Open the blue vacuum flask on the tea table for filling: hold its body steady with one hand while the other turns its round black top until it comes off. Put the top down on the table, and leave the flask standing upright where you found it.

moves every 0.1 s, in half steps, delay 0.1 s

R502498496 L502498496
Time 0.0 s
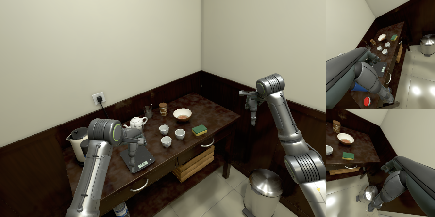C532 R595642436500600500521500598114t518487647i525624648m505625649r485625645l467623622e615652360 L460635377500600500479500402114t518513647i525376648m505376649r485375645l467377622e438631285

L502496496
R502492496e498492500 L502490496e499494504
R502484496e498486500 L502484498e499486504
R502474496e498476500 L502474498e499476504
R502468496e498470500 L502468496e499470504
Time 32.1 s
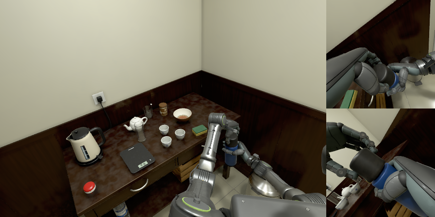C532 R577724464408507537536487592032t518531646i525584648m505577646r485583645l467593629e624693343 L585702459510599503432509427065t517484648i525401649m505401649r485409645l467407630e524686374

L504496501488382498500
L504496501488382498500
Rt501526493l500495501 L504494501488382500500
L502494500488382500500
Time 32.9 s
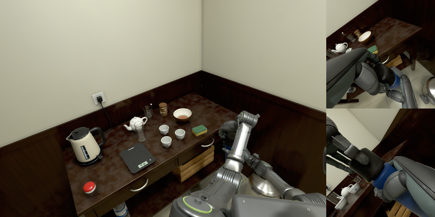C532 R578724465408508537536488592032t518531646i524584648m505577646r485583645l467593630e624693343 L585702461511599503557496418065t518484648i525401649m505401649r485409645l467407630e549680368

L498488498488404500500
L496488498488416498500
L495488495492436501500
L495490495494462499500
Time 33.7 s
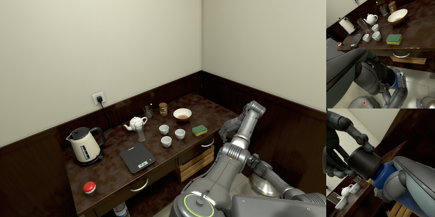C532 R577724464408507537536487592032t518531646i524584648m505577646r485583645l467593630e624693343 L585700461510599503595491471065t519484648i525401649m504401649r485409645l467407630e556656380

L499490496500502500500
L497484496502506500500
L497474496502514500500
L495466495502522500500
L495456495504532502500
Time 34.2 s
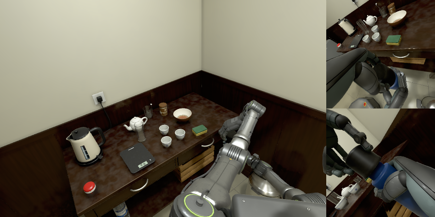C532 R577724464408507537536487592032t518531646i524584648m505577646r485583645l467593630e624693343 L585698461510599503594491468065t520484648i525401649m504401649r485409645l467407630e556657380

Rl500496500 L495450495504542502500
L493448495506546503500t502462491m501514498
L493446495506550501500
L489450495506550501500
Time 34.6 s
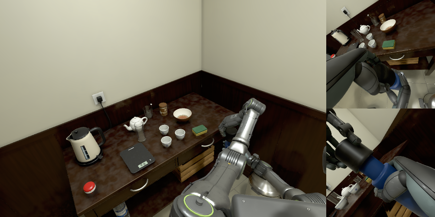C532 R577724464408507537536487592032t518531646i524584648m505577646r485583645l467593629e624693343 L584691461510599503585493448065t520484648i525401649m504401649r485409645l467407630e554663378

L485452494506550501500
L465462490504548502500
L443472485504548502500
L410486481502550502500
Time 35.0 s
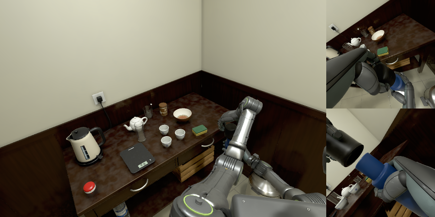C532 R577724464408507537536487592032t518531646i524584648m505577646r485583645l467593629e624693343 L582683460510599503567495426065t519484648i525401649m504401649r485409645l467407630e551670376

L384498475502550502500t501462491
L367506471500550502500
L361510470500548502500
L359512470500546502500
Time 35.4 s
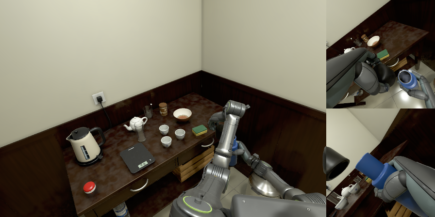C532 R577724464408507537536487592032t518531646i524584648m505577646r485583645l467593629e624693343 L565682457509600501543497410065t519484648i525401649m504401649r485409645l467407630e536681374

L357512470500542502500
Rt500525494i501486497l500495500 L357512468500532502500
L357510468500522502500
L359508468500510502500
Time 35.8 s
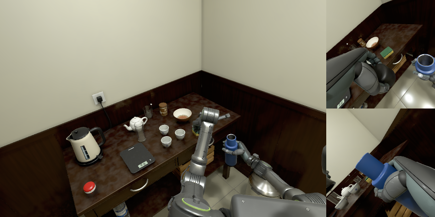C532 R577724464408507538536487592032t518531646i525584648m505577646r485583645l467593629e624693343 L541685452508600500519498402065t518484648i525401649m505401649r485409645l467407630e510690374

Rt500526494i500488499 L359508468500500502500
L359508468499496504500
L359508468499494504500
L359506468500494502500
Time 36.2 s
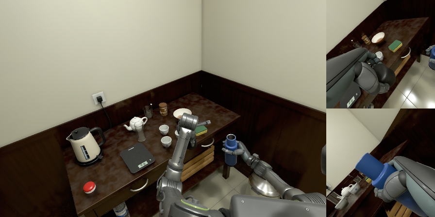C532 R577724464408508537536487592032t517530646i525584648m505577646r485583645l467593629e624693343 L514687446506600500516499401065t518484648i525401649m505401649r485409645l467407630e475691369

L359506468500492502500
L359506468500492502500
L359508468500492502500
L359508468500492502500
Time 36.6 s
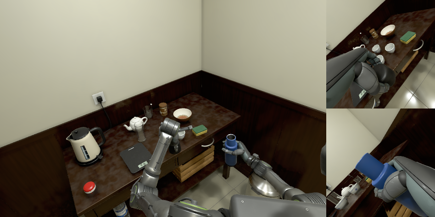C532 R577724464408508537536487592032t517530646i525584648m505577646r485583645l467593629e624693343 L490689441505600500520499402065t518484648i525401649m505401649r485409645l467407630e447684359

Rt502526493i500486497 L359508468500494502500
L359506468500494502500
L359506468
L361508466501498504500
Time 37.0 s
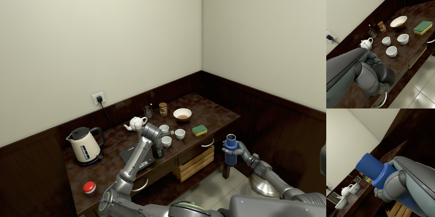C532 R577724464408508537536487592031t518531646i525583647m505577646r485583645l467593629e624693343 L466691436504600500523499403065t518484648i525401649m505401649r485409645l467407630e422670344

L361510466
L361514466501504504500
L359516466502506502500
L359516466500508502500
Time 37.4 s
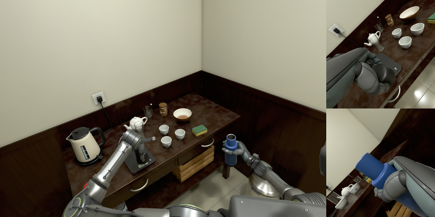C532 R577724464408507537536487592031t518531646i525583647m505577646r485583645l467593629e624693343 L445693432502600500523499403065t518484648i525401649m505401649r485409645l467407630e409656332

L359516466502508502500
L363518467502508502500
L369522467502508502500
L387534472502508502500
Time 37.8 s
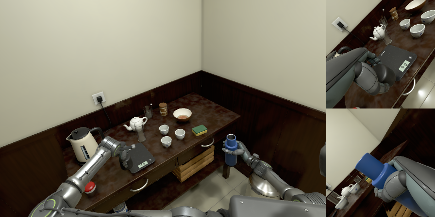C532 R577724464408508537536487592031t518531646i525583647m505577646r485583645l467593629e624693343 L421697427501600500518499402065t518484648i525401649m505401649r485409645l467407630e398636319

L408550476
L442566483502504502500
L467576488
L487568492
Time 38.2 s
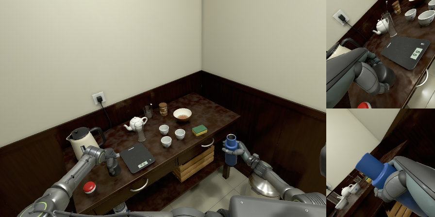C532 R577724464408508538536487592031t518531646i525583647m505577646r485583645l467593629e624693343 L404704423501600500514500401065t518484648i525401649m505401649r485409645l467407630e397633313

L497554496500500502500
L501534496
L502520496
hold
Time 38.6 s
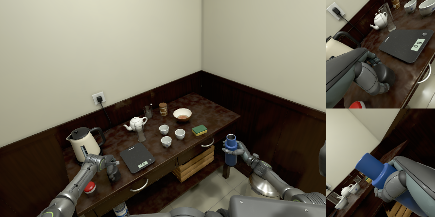C532 R577724464408508538536487592031t518531646i525583647m505577646r485583645l467593629e624693343 L402715422500600500513500401065t518484648i525401649m505401649r485409645l467407630e399644312

hold
hold
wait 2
R502496498
hold
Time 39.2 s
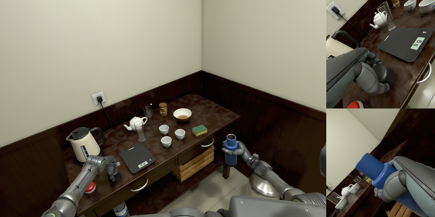C532 R577724464408508538536487592031t518531646i525583647m505577646r485583645l467593629e624693343 L403716422500600500514500401065t518484648i525401649m505401649r485409645l467407630e399646312

hold
hold
Rt502526494i500488499
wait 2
Lt500481497i500512499m500507499
L500496498t500499500i500501500m500501500
Lt500501500i500499500m500499500r500499500l500499500
L502494498
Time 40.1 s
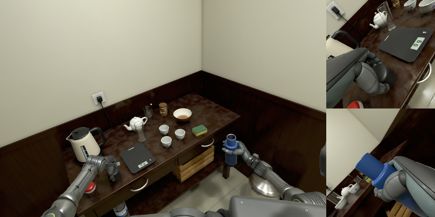C532 R577724464408508538536487592032t518530646i525584648m505577646r485583645l467593629e624693344 L402716422500600500514500401068t518486648i526401649m504401649r485409645l467407630e399646312

L502494496t500499500i500499500m500499500r500498500l500498500
L502492496t500499500i500499500m500499500r500498500l500498500
L501484496t500504500i500495500m500495500r500494500l500494500
L502470496t500510500i499491500m501490500r500488500l500489500
L504446499t500512500i499490500m500489500r500486500l500486499
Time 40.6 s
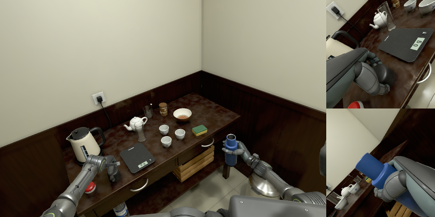C532 R577724465408508538536487592032t518530646i525584648m505577646r485583645l467593629e624693344 L403716422500600500514500401072t518488648i526398649m504398649r485405645l468403630e399645312

L510428499500502500500t500509500i500491500m500491500r500487499l500489498
L526416501500508500500i500496500m500496500
Rt503526493i499486497 L550418506502516500500i500499500m500500499
L581432512502526500500i500502500m500502500
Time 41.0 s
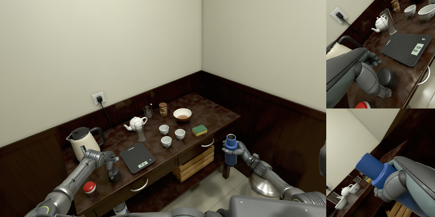C532 R577724464408507537536487592032t518530646i525584648m505577646r485583645l467593629e624693344 L404706423500600500512500401095t518500648i525386649m504386649r485389645l467388628e397635313

L605450517502536498500t500499500i500503500m500502500
L624464522502542498500
L634472523502544498500m500501500
L638476525502546498500
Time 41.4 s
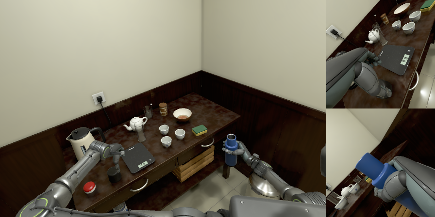C532 R577724464408508538536487592031t519531646i524583647m505577646r485583645l467592629e624693344 L419697426500600501494501400093t518499648i525389649m505389649r485388644l467388628e397632316

L640476526502546498500
L640478526502546498500
Rt501525494l500495501 L640480524504546499500
L640482524504546499500
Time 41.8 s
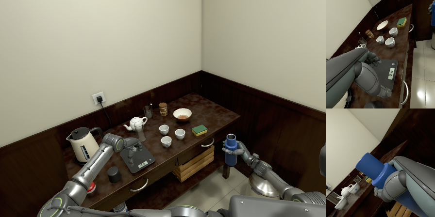C532 R577724465408508538536487592031t519531646i524583647m505577646r485583645l467592629e624693344 L442693431501600502468502405092t518499648i525389649m505389649r485388644l467388628e402645326

L640486524504546499500
L640488526502546498500
L640490526502546498500
L640490526502546498500
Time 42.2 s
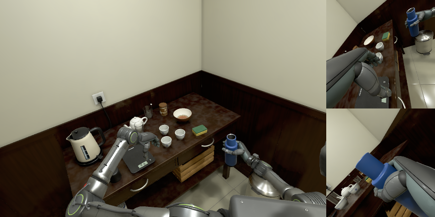C532 R577724465408508538536487592032t519531646i524583647m505577646r485583645l467592629e624693343 L466691435502600504444504417092t518499648i525389649m505389649r485388644l467388628e414661339

L642490526504546499500
L642492526504546499500
L640492526504546499500
L640492524502546500500
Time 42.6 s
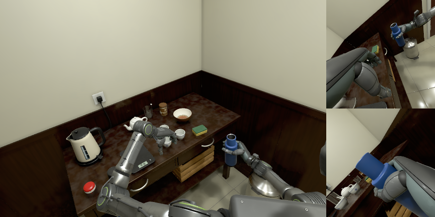C532 R577724465408508538536487592032t519531646i524583647m505577646r485583645l467592629e624693343 L489690441504600505424506435092t518499648i525389649m505389649r485388644l467388628e432673355

L640490524502546500500
L642490524502546498500
L640490526504546499500
L640490526504546499500
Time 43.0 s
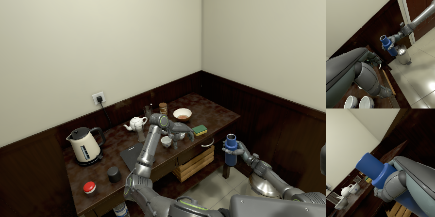C532 R577724465408508538536487592032t519531646i524583647m505577646r485583645l467592629e624693343 L512690445505600504409507458092t518499648i525389649m505389649r485388644l467388628e455679369

Rt500526494i501488499l501496500 L640490526504546499500
L640490526504546499500
L640488524504546499500
L640486524504546501500
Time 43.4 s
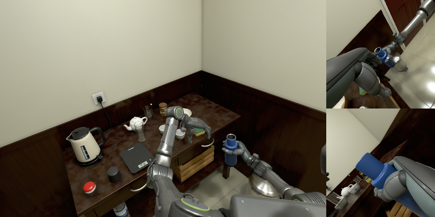C532 R577724465408508538536487592032t519530646i525584648m505577646r485583645l467593629e624693343 L536689450507600504402508484092t518499648i525389649m505389649r485388644l467388628e479678381

L640486524504546501500
L640486524504546501500
L638486525504544499500
L628484522504540499500
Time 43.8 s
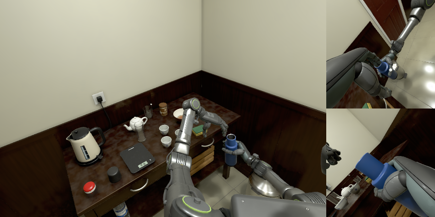C532 R577724465408508538536487592033t518530646i525585648m505577646r485583645l467593629e624693343 L559687455508600504401508511092t518499648i525389649m505389649r485388644l467388628e502669390

L613486518504536499500
L585488513502528498500
L558492507502520500500
L530494502
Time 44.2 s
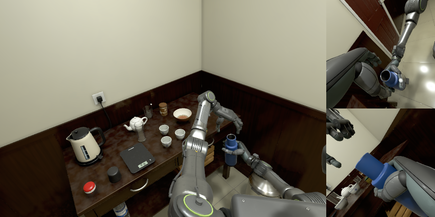C532 R577724465408507538536487592033t518530646i525585648m505577646r485583645l467593629e624693343 L579685459510599503406508533092t518499648i525389649m505389649r485388644l467388628e520654396

hold
L502496496
hold
hold
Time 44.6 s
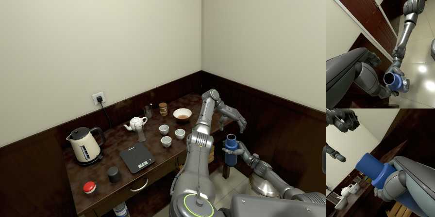C532 R577724465408507538536487592033t518530646i525585648m505577646r485583645l467593629e624693343 L583685460509600503408508537092t518499648i525389649m505389649r485388644l467388628e524649397

hold
hold
L501498496
R501492494 L502498496
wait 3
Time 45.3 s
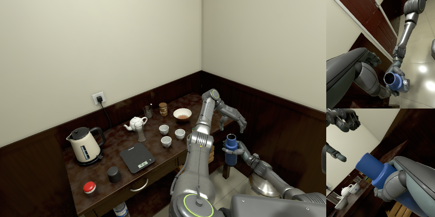C532 R577724465408508538536487592033t518530646i525585648m505577646r485583645l467593629e624693343 L583685460510600503408508537092t518499648i525389649m505389649r485388644l467388628e525649397

L501504496i500502500m500502500r500503500l500499500
L501512496t500496500i500505500m500505500r500506500l500502501
L499526494t500493500i500508500m500508500r500509500l500506502
L499540494t500490500i500510500m500510500r500510500l500508502
L499556494502500498500t500490500i500511500m500511500r500511500l500509501
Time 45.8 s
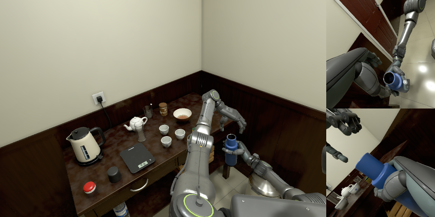C532 R577724465408507538536487592033t518530646i525585648m505577646r485583645l467593629e624693343 L583687460510599503408508537084t518496648i525394649m505394649r485394644l467390629e525649397

L501566494t500490500i500511500m500511500r500511500l500510500
L501566494t500491500i500511500m500511500r500511500l500510500
L501556494t500491500i500510500m500511500r500511500l500510500
L499542494t500491500i500511500m500511500r500511500l500510500
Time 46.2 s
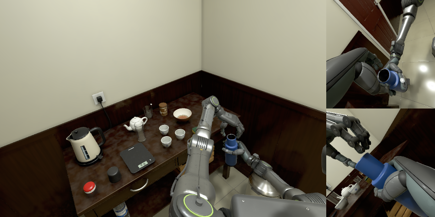C532 R577724465408507538536487592033t518530646i525585648m505577646r485583645l467593629e624693343 L583698460510599503408508538058t518483648i525408649m505408649r485408644l468404630e525653395

L499528494t500490500i500499500m500500499r500510500l500511500
L497516496t500495499i500504499m500502499r500503500l500506500
Lt501481496i499512497m501506498
Lt503470491i499523495m501513497
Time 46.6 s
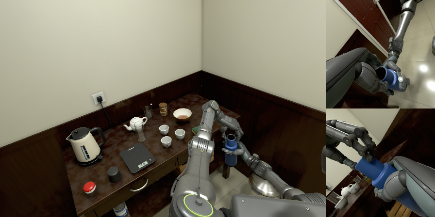C532 R577724464408508538536487592033t517530646i525584648m505577646r485583645l467593629e624693343 L584703460511599504408509538049t518477649i525409650m504411649r485420644l468416630e525655394

Rt503526493i500486497 Lt503465489i499524494m501514496
Lt503465489i499526494m501515496
Lr500501500l500502500
Rt501513498i500494500l500498500
Rt500499500i500501501l500500501
Ri500501500m500501500r500501500l500501500
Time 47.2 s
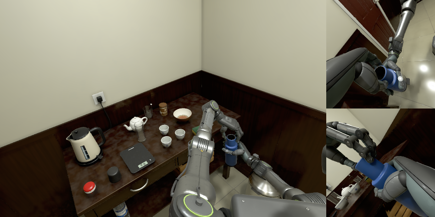C532 R577724464408507537536487592032t518530646i525584647m505577646r485583645l467594629e624693343 L584704460511599504408509538046t518475648i526410649m505412649r485419644l468417630e525654394

Rt500501500i500501500
Rt501502500m500502500r500502500l501501500
Ri500501500m500502500r500502500
Rt501498500i500505500m500506500r500506500l500504500
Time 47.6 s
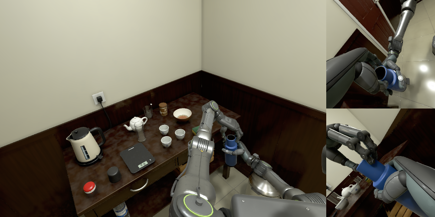C532 R577724465408507538536487592038t516526647i525586648m505578646r485585645l467595629e624693343 L584704460511599504408509537046t518475648i526411649m505412649r485419644l468418630e525655394

Rt502491501i500511501m500514502r500511500l501504500
Rt502485501i500516501m500517502r500513500l500509500
Rt502480501i500514501m500517502r500513500l500509500 L501494494
Rt500484500i500511500m500514501r500512500l500505500
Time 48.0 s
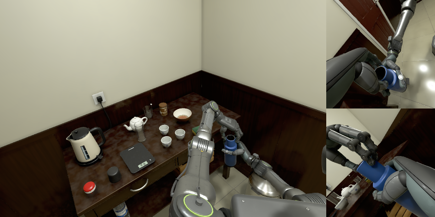C532 R577724465408508538537487592059t518517647i525597649m505591648r485595645l468602629e624693343 L583705460510599503408508537046t518476648i526411649m505412649r485419644l468418630e525655394

Rt500489500i500510500m500513501r500511500l501504499
Rt499492500i500510500m500512500r500511500l500506498
Ri500508500m500509500r500508500l500507498
Ri500503500l499505498
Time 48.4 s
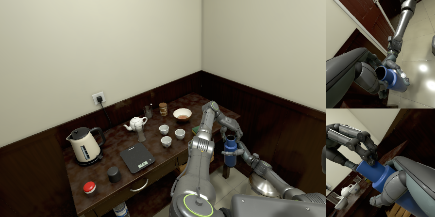C532 R577724465408508538536487592096t518499648i525614649m505611649r485612645l467612628e624693343 L583705460510599504408508537046t518476648i526411649m505412649r485419644l468418630e525655394

Rt500499500l500503499
R503494492i500499500m500501500 L497494496
R509494489 L488492498
R522494485 L473490503
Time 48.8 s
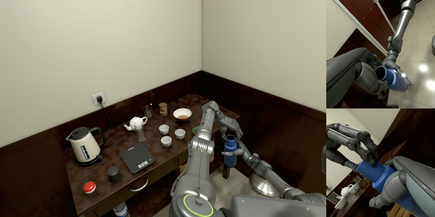C532 R577724465408508538536487592100t518497648i525615649m505614649r485615645l467615626e624694343 L583705460510599504408508537046t518476648i526411649m505412649r485419644l468418630e525655394

R535492480 L456486511
R550490474 L436476510500496500500
R565490468 L419462506500492500500
R573490467 L406448494500486500500
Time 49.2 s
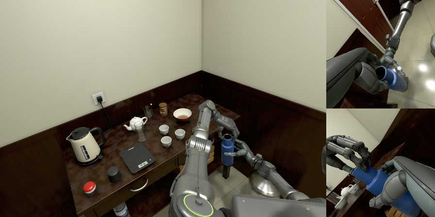C532 R582724462408508538536487592100t518497648i525615649m505614649r485615645l467616626e626697339 L577703462510599504407508537046t518476648i526411649m505412649r485419644l468418630e522654395

R571490467 L401436485498482500500
R569490466 L400426477498480500500t504464489
R571490467 L395418473498476502500
R573490465 L387412470498474502500
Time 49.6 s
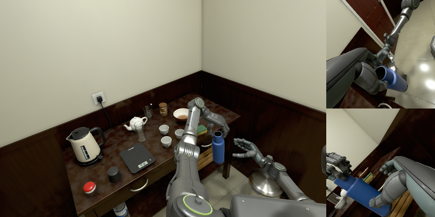C532 R594723458408508538536487592100t518497648i525615649m505614649r485615645l467616626e633703332 L561694461510599504404509528046t518476648i526411649m505412649r485419644l468418630e507662394

R570490469 L379408467496472501500
R560490471 L376406464496472501500
R545492477 L376406464496470501500
R530494484 L375406466496470501500
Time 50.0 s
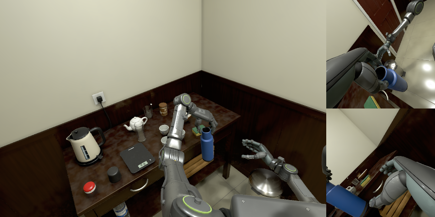C532 R606722453408508538536487592100t518497648i525615649m505614649r485615645l467616626e640706326 L542679456509600505401508513046t519476648i526411649m505413649r485419644l468418630e488665391

R517496490 L377406466496470501500
L377404466496472501500
L377404466498472502500
L377404466498470500500
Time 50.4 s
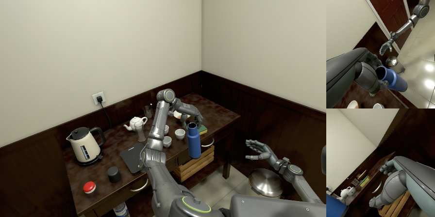C532 R610721451408508538536487592100t518497648i525615649m505614649r485615645l467616626e642707324 L521664451507600504400507496046t519476648i526411649m505413649r485419644l468418630e467660388

L375410466498470500500
L373418468496470501500
L369432471498470502500
L362450473496468501500
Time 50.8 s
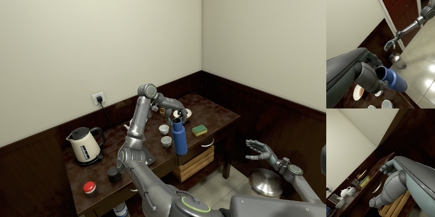C532 R610721451408508537536487592100t518497648i525615649m505614649r485615645l467616626e642707324 L499650446506600504403507478046t519476648i526411649m505413649r485419644l468418630e445649381

L354470475498466502500
L350484477498466502500
L347492479498464502500
L347494481498464502500
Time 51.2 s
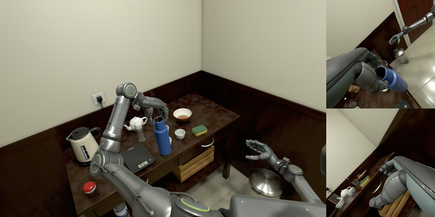C532 R610721451408508537536487592100t518497648i525615649m505614649r485615645l467616626e642707324 L472644442505600504409506458046t519476648i526411649m505413649r485419644l468418630e421637364

L347494481498464502500
L345494480498464504500t502464489
L345494480498464504500
L345496480498464504500
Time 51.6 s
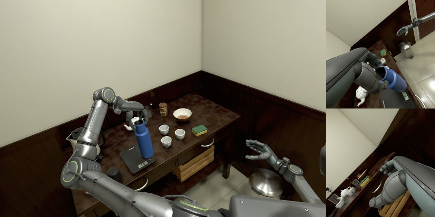C532 R610721451408508537536487592100t518497648i525615649m505614649r485615645l467616626e642707324 L449644439504600503419505442046t519476648i526411649m505413649r485419644l468418630e411628352

L345496480498464502500
L347496479498466502500
L347496481498466504500
L347498481498466504500
